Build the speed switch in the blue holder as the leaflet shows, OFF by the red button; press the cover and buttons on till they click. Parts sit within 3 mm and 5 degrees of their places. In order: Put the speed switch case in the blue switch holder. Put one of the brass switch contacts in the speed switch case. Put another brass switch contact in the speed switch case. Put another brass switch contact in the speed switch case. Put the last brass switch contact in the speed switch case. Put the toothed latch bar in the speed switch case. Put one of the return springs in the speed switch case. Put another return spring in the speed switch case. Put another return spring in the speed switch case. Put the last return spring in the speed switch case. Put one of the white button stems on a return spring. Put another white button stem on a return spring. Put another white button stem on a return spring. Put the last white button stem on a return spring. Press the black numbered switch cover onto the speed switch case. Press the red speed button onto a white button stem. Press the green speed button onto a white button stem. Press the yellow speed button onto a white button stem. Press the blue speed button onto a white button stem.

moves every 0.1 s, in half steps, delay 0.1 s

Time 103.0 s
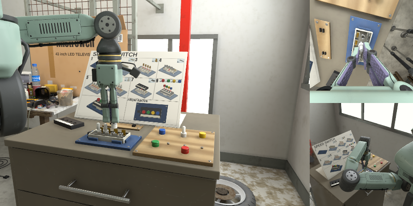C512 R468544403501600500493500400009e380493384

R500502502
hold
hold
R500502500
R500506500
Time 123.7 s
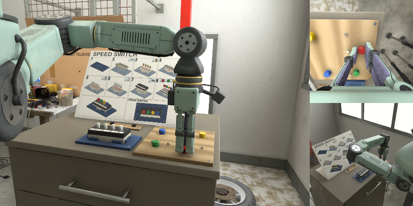C512 R520555380500600500473500404019e433488405

hold
hold
hold
R498490502
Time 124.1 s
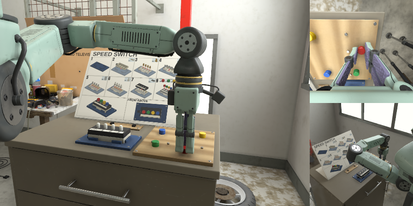C512 R520555380500600500473500404018e433488405

R491478502
R475458511
R455444519500498500500
R426446532500496500500
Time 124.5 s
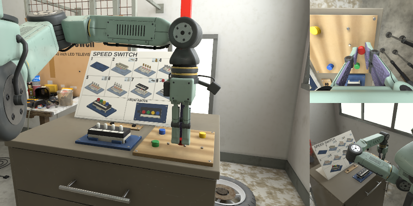C512 R516548382500600500473500404018e429485404

R402456541500496500500
R391474545498496502500
R386490546500496502500
R388500546500496502500
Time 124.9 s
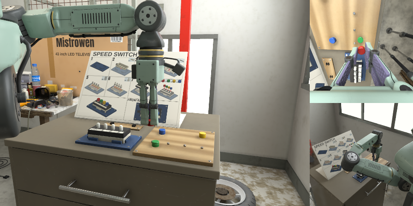C512 R494540391501600500476500403018e407484398

R388502548500494502500
R388502548
R393502545500496502500
R415504535
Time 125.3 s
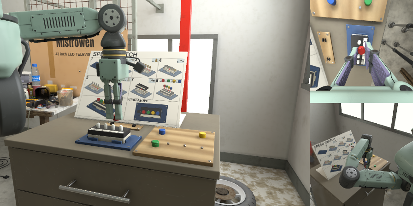C512 R473540400501600500479500402018e383491386

R435508527500498502500
R464512515
R484514507502498502500
R495510503
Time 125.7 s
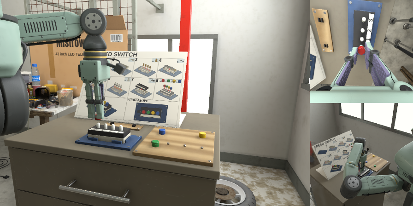C512 R458542406501600499481500402018e373495378

hold
R500502500
hold
hold
hold
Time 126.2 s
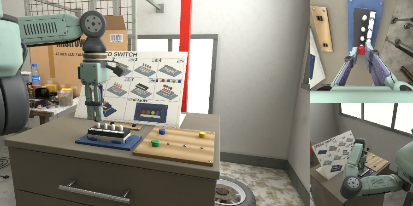C512 R458543406500600500481500402018e373496377

R500502500
R502506500
R502510498
R502512498
R500512500
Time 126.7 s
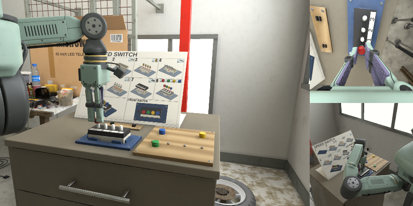C512 R458544406500600500481500402018e373496378

R500510500
R500508500
R500508500
R500508500
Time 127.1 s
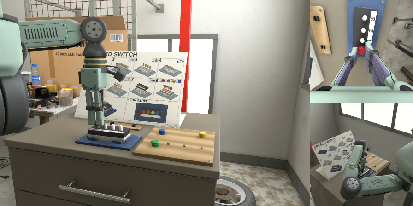C512 R458547406500600500481500402018e373497378

R500510500
hold
hold
R500504500
R500502500498500500510
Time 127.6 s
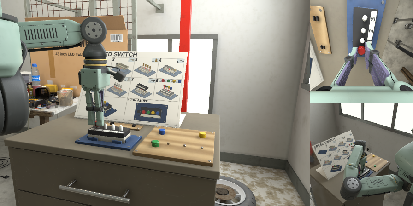C512 R458547406500600500481500402018e373497378

R500502500
hold
hold
hold
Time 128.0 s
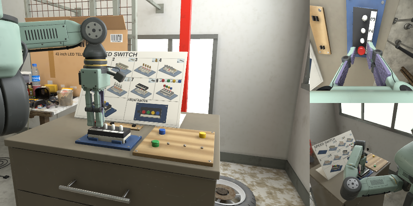C512 R458547406500600500481500402028e373498378

hold
R500488500
R502478500
R507472497
R518472493
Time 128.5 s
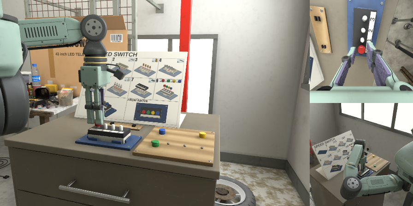C512 R458545406500600500481500402028e373496378

R542482484
R569494473
R593500466
R609502459
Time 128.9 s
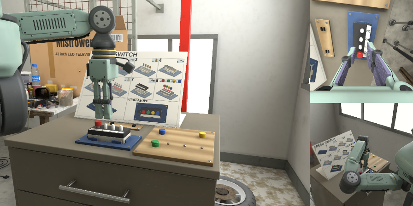C512 R467541403500600500481500402028e380492383

R611506458
R611514458
R591528466
R566540475
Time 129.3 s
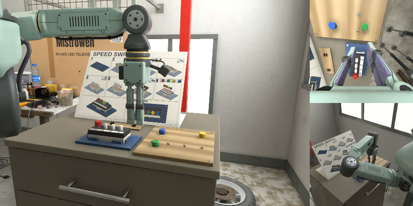C512 R491542393500600499481499402028e401486395

R538536485
R518526493
R504512499
hold
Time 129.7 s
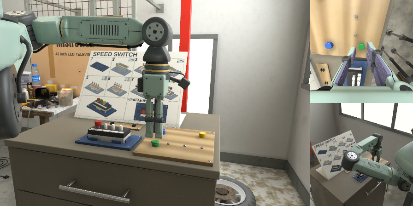C512 R501549390500600499481499402028e411487400

hold
R500512500
R500524500
R500526500
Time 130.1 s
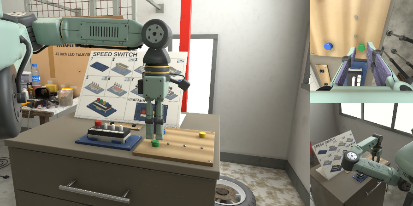C512 R501550390500600499481500402028e411488400

R498518500502500500500
R500510500
R500504500
hold
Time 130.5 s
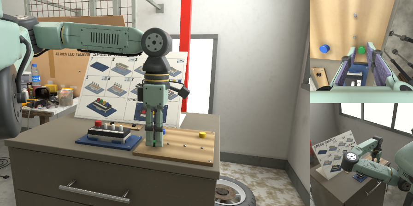C512 R501555390500600500481500402028e411489401

R500500500500500500481
hold
hold
hold
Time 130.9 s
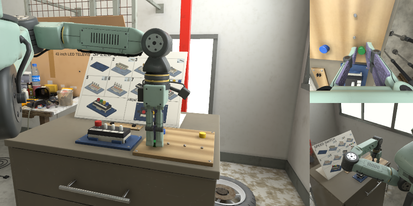C512 R501555390500600500481500402020e411489401

hold
hold
hold
hold
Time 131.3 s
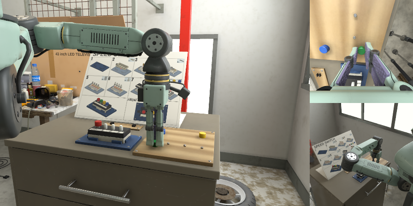C512 R501555390500600500481500402018e411489401

hold
hold
R498490502
R491478502
R474458509
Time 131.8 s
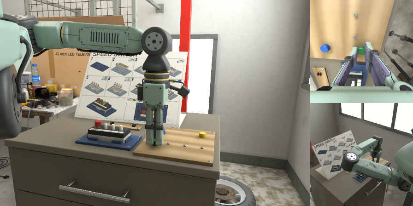C512 R500554390500600500481500402018e411489401

R453444519e450492477
R426444530
R404458537
R395476542
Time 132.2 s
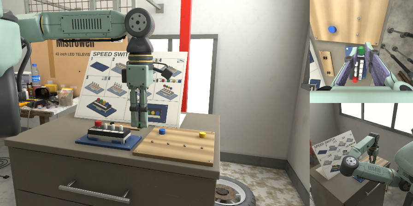C512 R488542395501600501481501402018e400487395

R393490541
R413500535
R437506526500500502500
R462512515
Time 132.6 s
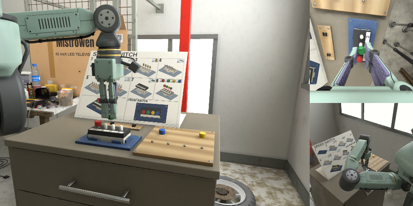C512 R467540403501600500481500402018e381492384

R482516507
R496512501
hold
hold
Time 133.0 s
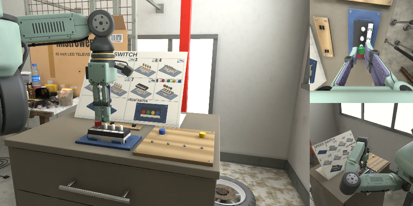C512 R464543404500600500481500402018e377494381

hold
R500502500
R502506500
R502510500
R502512500
R500512500
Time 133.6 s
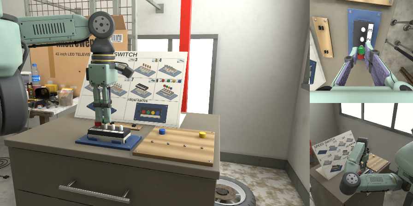C512 R464544404500600500481500402018e377494382

R500510500
R500510500
R500510500
R500508500
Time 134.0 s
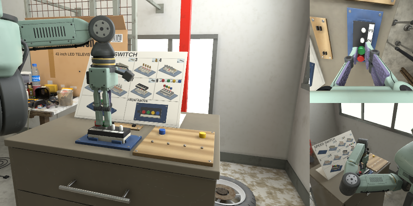C512 R464546404500600500481500402018e377496382

R500510500
hold
hold
R500504500
R500502500498500500510
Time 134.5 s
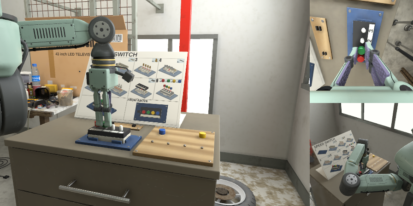C512 R464547404500600500481500402018e377496382

hold
R500502500
hold
hold
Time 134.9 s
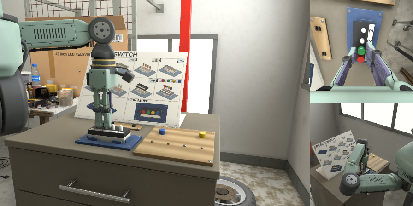C512 R464547404500600500481500402028e377496382

hold
R500490500
R502478500
R508472500
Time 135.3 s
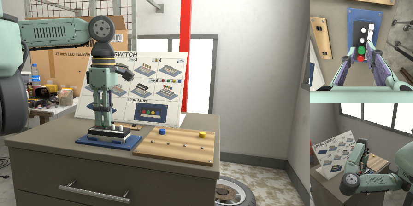C512 R464546404500600500481500402028e377496382

R518472502
R544482503
R571492502
R597500504
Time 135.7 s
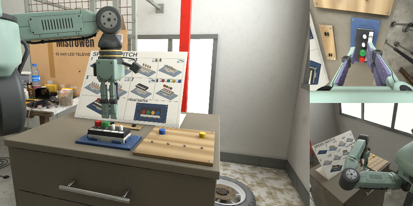C512 R471541405500600499481500402028e382492385

R615500506
R624500505
R625500506
R625500506
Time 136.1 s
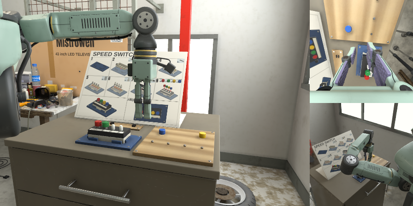C512 R496541406500600499481499402028e403488397

R624500505
R622506505502500498500
R616516504
R595530503
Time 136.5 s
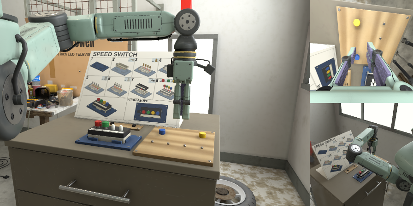C512 R523541406499600499481499402028e430486404

R571542504
R540538504
R516524501
R504510499
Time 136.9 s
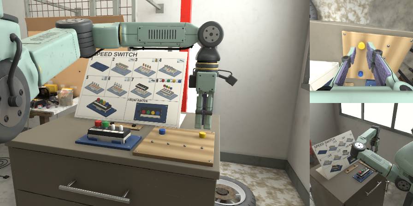C512 R536549407499600500481500402028e446490405

R500504500
R500502502
hold
R500502500
R498514500
